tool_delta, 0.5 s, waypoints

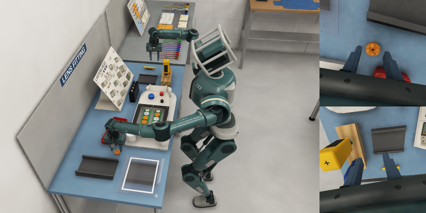R -61 1139 1744, 0 100 0, -100 0 4, 41. L -286 1324 1057, 0 100 0, -99 0 15, 45. Base. Camera 1364, -1 68 73, 100 2 0

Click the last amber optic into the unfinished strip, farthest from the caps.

R500500499 L500500526499499500500 B500500500
